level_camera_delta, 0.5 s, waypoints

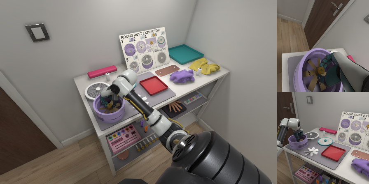R -137 560 473, 1 100 0, -96 1 27, 26, tips 15 27 124, 24 67 125, 7 69 125, -9 41 59, -22 40 53. Base. Head -47 42. Camera 1425, 3 69 72, 100 -4 0

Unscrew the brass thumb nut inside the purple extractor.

R498500500501621500502t500499500i500500500m500500500r499500506l501499504 B500500500 E501500
